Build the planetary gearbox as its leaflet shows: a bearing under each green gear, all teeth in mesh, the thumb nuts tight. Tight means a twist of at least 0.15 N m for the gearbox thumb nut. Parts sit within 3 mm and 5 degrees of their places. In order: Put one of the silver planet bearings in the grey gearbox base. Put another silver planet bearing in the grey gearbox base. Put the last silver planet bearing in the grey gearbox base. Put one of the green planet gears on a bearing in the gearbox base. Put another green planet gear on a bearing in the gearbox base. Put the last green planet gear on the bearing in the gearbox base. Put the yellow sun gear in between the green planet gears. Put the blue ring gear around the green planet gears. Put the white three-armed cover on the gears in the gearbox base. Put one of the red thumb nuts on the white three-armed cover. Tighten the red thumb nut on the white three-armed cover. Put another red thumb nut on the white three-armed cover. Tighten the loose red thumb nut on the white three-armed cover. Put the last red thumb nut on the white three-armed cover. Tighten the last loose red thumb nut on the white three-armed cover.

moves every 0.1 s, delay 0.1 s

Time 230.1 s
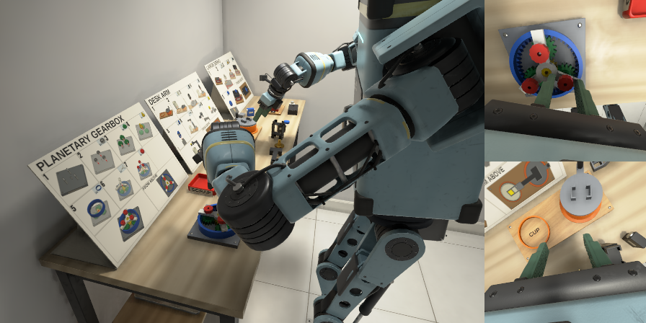C530 R513615546459587528557500582060e605556562 L488631415501600500548500588034e504574340

L500500500499444500500
L500500500499444500500
L500501500499444501500
L501500500499444501500
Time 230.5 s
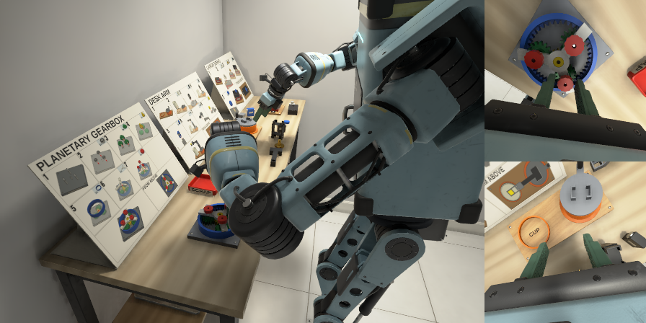C530 R513615546459587528557500582060e605556562 L488631415500600500467500595034e508580341

L501500500499444500500
L500500500499444500500
L500500500499451500500
L500500500499463500500
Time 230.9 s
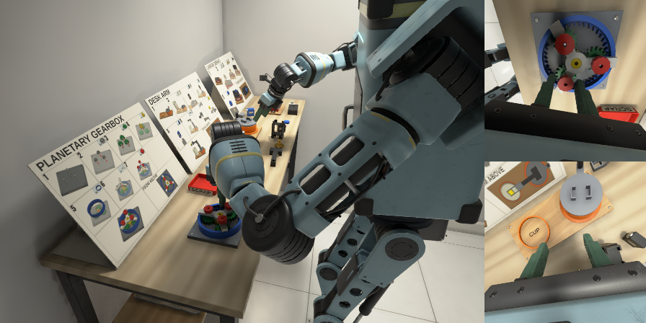C530 R513615546459587528557500582060e605556562 L488631415500600500408500540034e513587343

L500500501500482500478
L500501500500503501500
L500500500500524500500
L500500499500543500500
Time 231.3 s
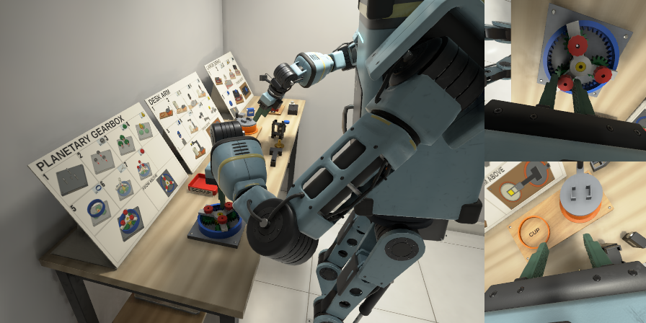C530 R513615546459587528557500582060e605556562 L488631416500600500403500526025e515589344

L500500500501553500500
L500500500501556500500
L500500500501556500500
L500500500501556500500
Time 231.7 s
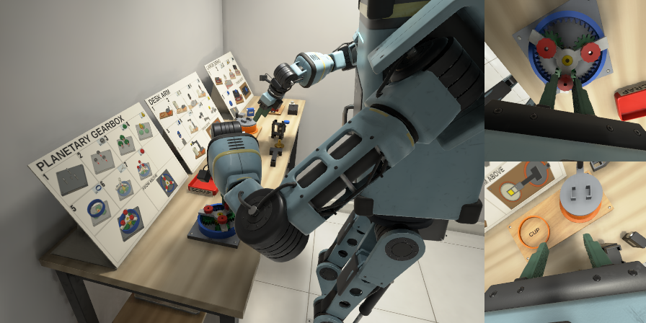C530 R513615546459587528557500582060e605557562 L488631416500600500449500586025e510583341

L500500500501556500500
L500500500501556500500
L500500500501556499500
L500500500501556499500
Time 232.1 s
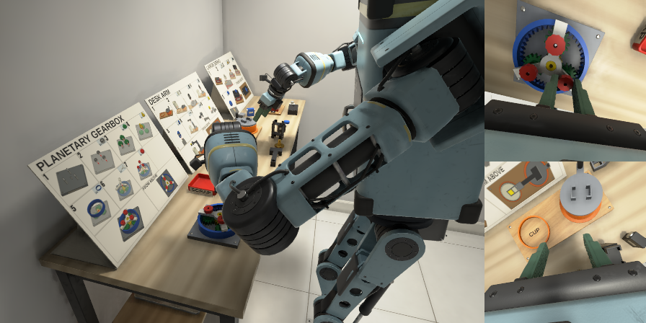C530 R513615546459587528557500582060e605557562 L488631415500600500529500596025e506577340

L500499500501556499500
L500499500501556500500
L500499501502556500500
L500499501501556499500
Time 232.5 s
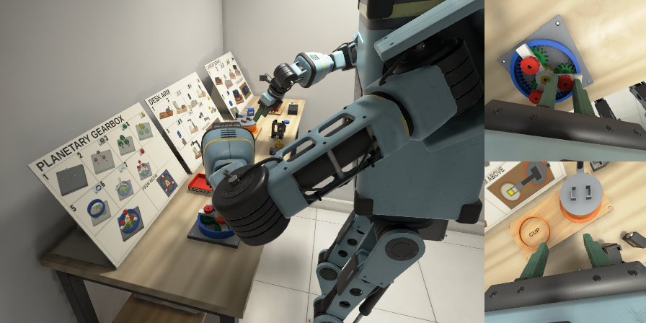C530 R513615546459587528557500582060e605557562 L488632415500600500590500543025e502571339

L500499501501557499500e491484501
L500499501501557499500
L500499501501556499500
L500499501501556499500
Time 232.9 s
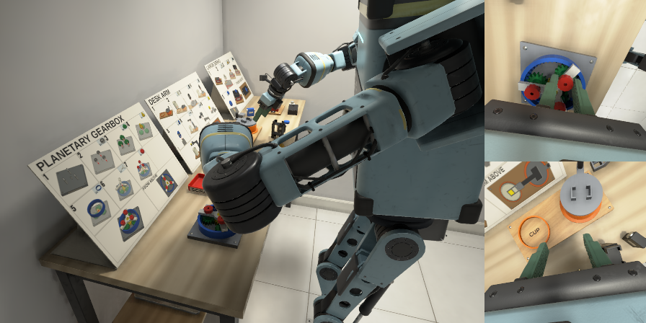C530 R513615546459587528557500582060e605557562 L488632415500600500592500462025e499565339

L500499501501556499500
L500499501501556500500
L500499501501556500500
L501499501501556500500
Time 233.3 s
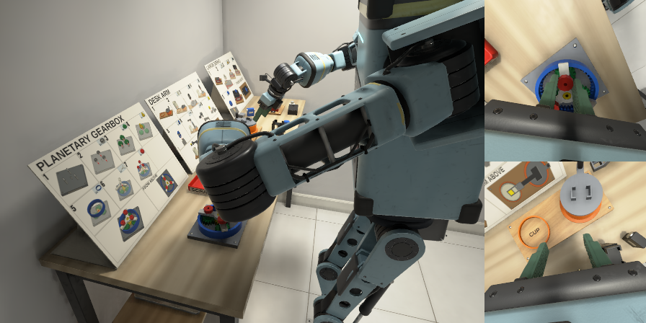C530 R513615546459587528557500582060e605557562 L488632415500600500534500406025e496561340

L501499500501556499500
L501499500501556499500
L500499500501556499500
L500499500501556500500
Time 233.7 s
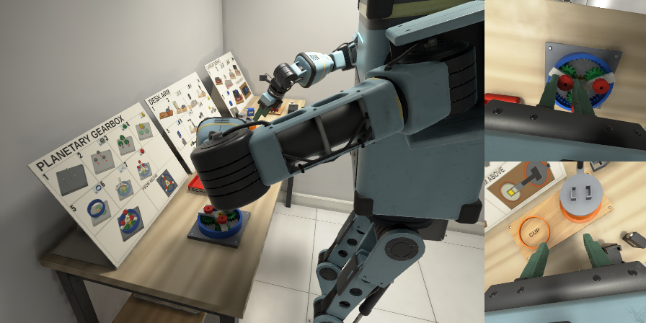C530 R513615546459587528557500582060e605556562 L488632415500600500454500411025e494556341

L500499500501550500500
L500499500501537500500e496490503
L500499500500523500500
L500499500500510500500
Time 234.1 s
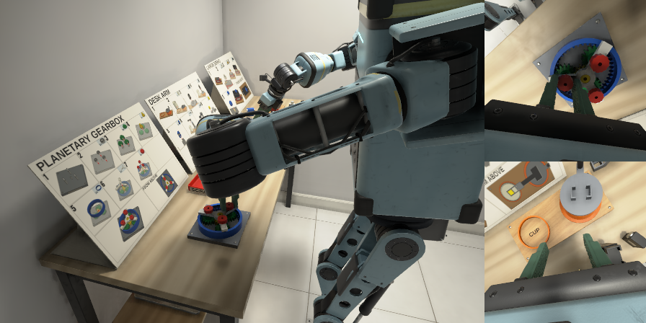C530 R513615546459587528557500582060e605557562 L488632416500600500410500457025e493552342

hold
hold
L500499500500491500515
L500499500500480500509
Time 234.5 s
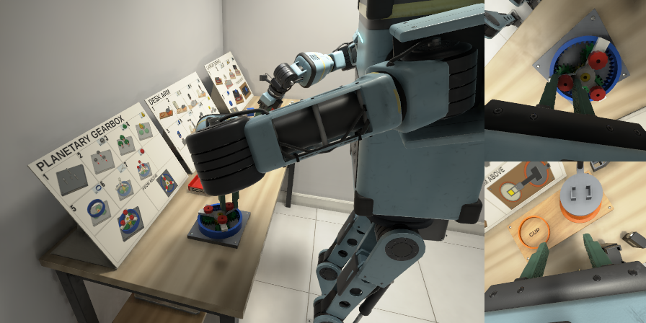C530 R513615546459587528557500582060e605557563 L488632416500600500408500461026e492551342

L500499500499465500500
L500500499499452500500
L500501499499445500500
L501501500500444500500
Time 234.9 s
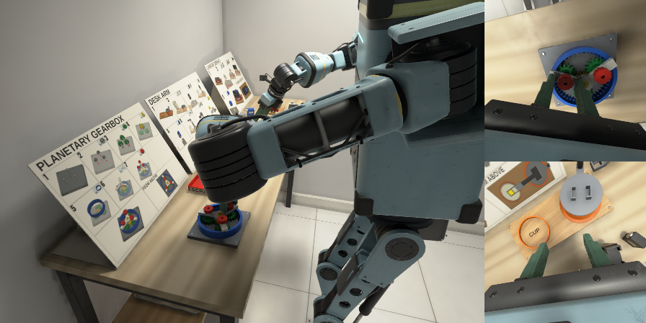C530 R513615546459587528557500582060e605556562 L488631415500600500444500417034e493554342

L500500500500444500500
L500500500499444500500
L500500500499444500500
L500500500499444500500
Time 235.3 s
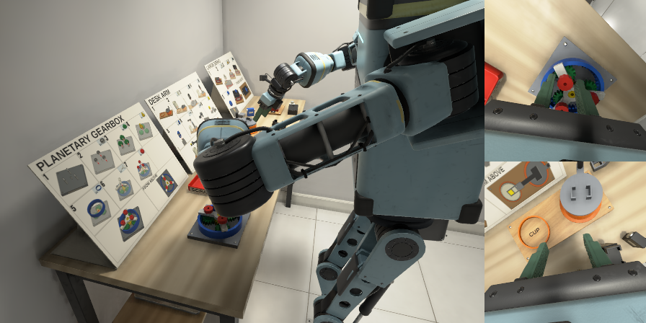C530 R513615546459587528557500582060e605557562 L488631416500600500524500403034e495559340

L500500499499444500500
L500501500499444501500
L500500500499444501500
L501500501499444500500
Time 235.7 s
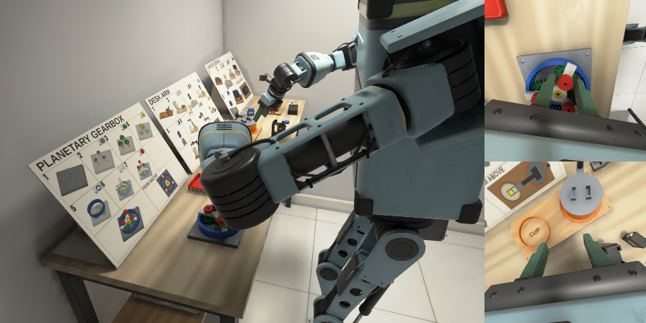C530 R513615546459587528557500582060e605557562 L488631415500600500588500453034e498563339

L500500500499444500500
L500500500499444500500
L500500500499444501500
L500501500499444501500
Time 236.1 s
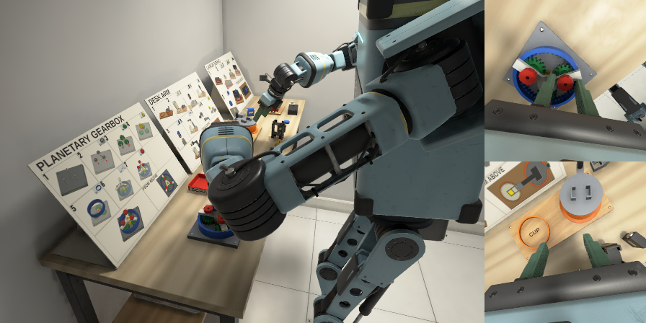C530 R513615546459587528557500582060e605557562 L488631415501600500594499533034e500569339

L500501500499444501500
L500500500499444500500
L501500500499444500500
L500500500499444501500
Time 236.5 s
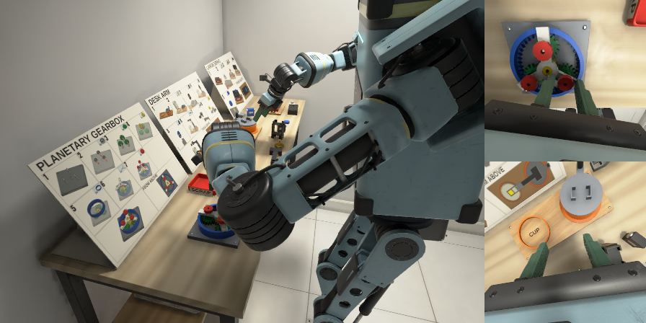C530 R513615546459587528557500582060e605557562 L488631415501600500539500592034e504574339

L500500500499444501500
L500500500499444500500
L500500500499444500500
L500500501499444500500
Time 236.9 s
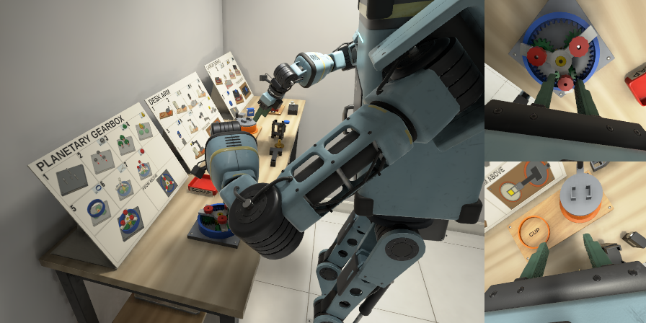C530 R513615546459587528557500582060e605557562 L488631415501600500458500591034e508580340

L501501500499444501500
L500501500499447501500
L500500500499457500500
L500500500499471500478
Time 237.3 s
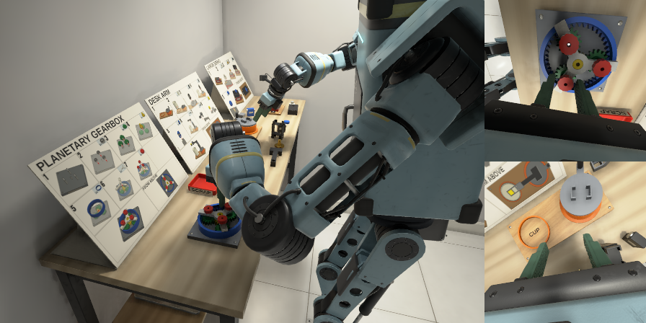C530 R513615546459587528557500582060e605557562 L488631416500600500406500533034e513587343

L500500500500492500500
L500500500501513500500
L500500500501533500500
L500500500500545500500
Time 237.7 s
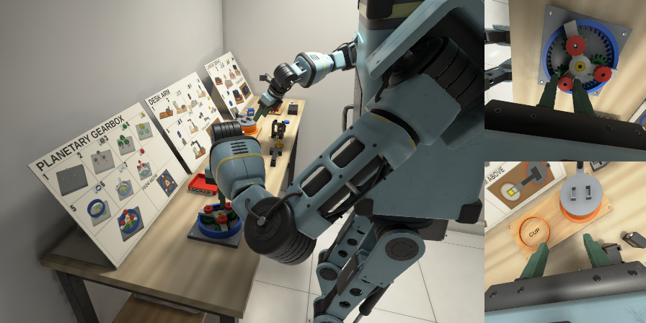C530 R513615546459587528557500582060e605557562 L488631416500600501405500532025e514588343

L500500500500550500500
L500500500501551500500
L500500500501551500500
L500500500501550500500
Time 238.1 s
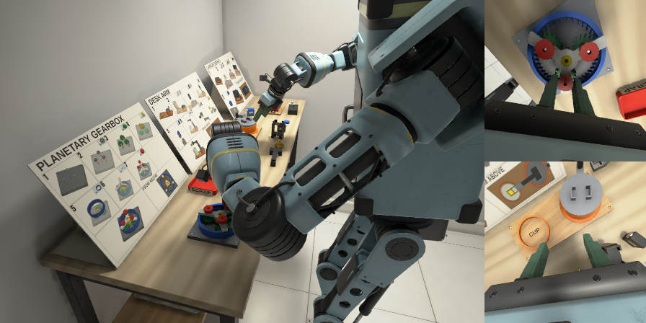C530 R513615546459587528557500582060e605557562 L488631416500600500451500587025e510583341

L500500500501550500500
L500499500501551499500
L500499500501551499500
L500499500501550500500
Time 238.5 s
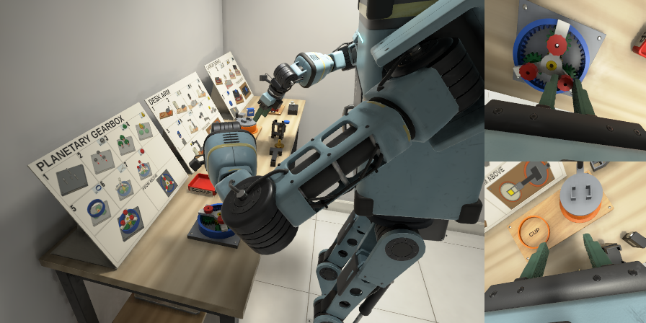C530 R513615546459587528557500582060e605557562 L488632415500600500524500597025e505577340

L500499500501551500500
L500499500501551500500
L500499500501551499500
L500499500501551499500
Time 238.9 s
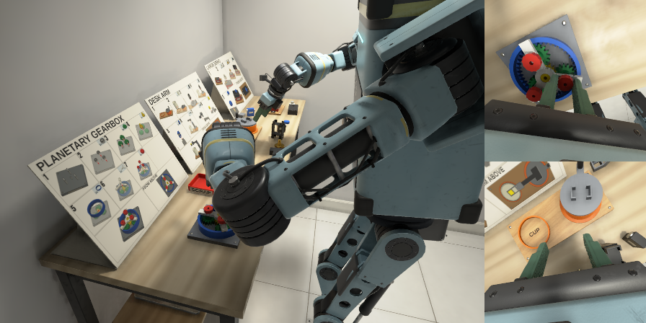C530 R513615546459587528557500582060e605557562 L488632415500600500584501554025e502572339

L500499500501551499500
L500499500501551499500
L500499500501550499500
L500499500501550499500e493486501
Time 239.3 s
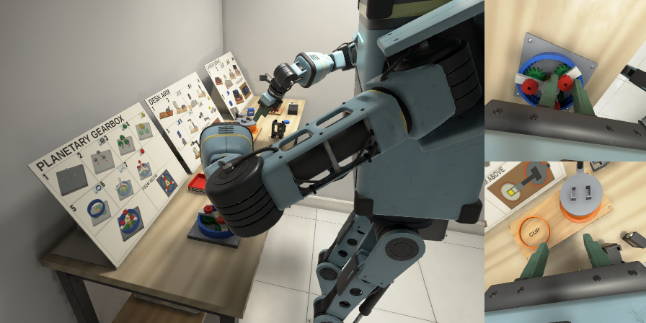C530 R513615546459587528557500582060e605557562 L488632415500600500598500482025e499567339

L500499500501551500500
L500499500501549500500
L500499500501540500500
L500499500500530500500
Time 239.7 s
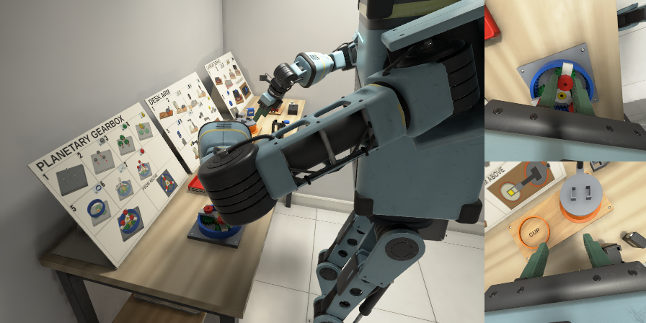C530 R513615546459587528557500582060e605556562 L488632415500600500562500421025e497562340

L500499500500517500500
hold
hold
L500499500500508500500
